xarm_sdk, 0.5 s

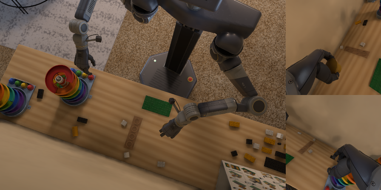R 431 -334 1091, 2 27 -96, 97 23 8, 23, tips 15 21 124, 15 73 125, 6 44 74, -10 40 66, -22 39 60. L 501 168 994, -1 1 -100, -94 35 2, 32, tips 15 -23 124, 24 -70 125, 6 -69 125, -10 -43 56, -22 -42 51. Base. Camera 642 98 2250, -19 -11 -98, -49 87 0
right.set_servo_cartesian([430.6, -334.2, 1090.6, 175.0, -14.8, 104.6])
right.set_gripper_position(200)
right.move_thumb(14.7, 20.7, 124.3)
right.move_index(15.0, 72.9, 125.5)
right.move_middle(6.2, 43.8, 74.2)
right.move_ring(-9.7, 40.3, 66.0)
right.move_little(-21.5, 38.7, 59.6)
left.set_servo_cartesian([500.9, 167.6, 994.5, 179.1, 0.4, -110.3])
left.set_gripper_position(283)
left.move_thumb(15.2, -22.6, 123.6)
left.move_index(23.8, -69.8, 125.2)
left.move_middle(6.4, -69.3, 125.3)
left.move_ring(-9.7, -43.4, 55.7)
left.move_little(-22.0, -41.6, 50.8)
base.move(0.0, 0.0, 0.0)

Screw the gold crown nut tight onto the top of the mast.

right.set_servo_cartesian([430.6, -334.5, 1090.7, 175.0, -14.7, 104.6])
right.set_gripper_position(199)
right.move_thumb(14.8, 20.3, 124.4)
right.move_index(14.9, 72.7, 125.5)
right.move_middle(6.1, 44.0, 74.5)
right.move_ring(-9.7, 40.4, 65.6)
right.move_little(-21.3, 38.6, 59.5)
left.set_servo_cartesian([544.1, 64.6, 1045.9, 179.6, 0.3, -107.7])
left.set_gripper_position(153)
left.move_thumb(16.4, -41.6, 119.5)
left.move_index(22.1, -57.8, 122.2)
left.move_middle(6.2, -58.3, 121.4)
left.move_ring(-9.8, -43.6, 55.5)
left.move_little(-21.5, -41.3, 50.7)
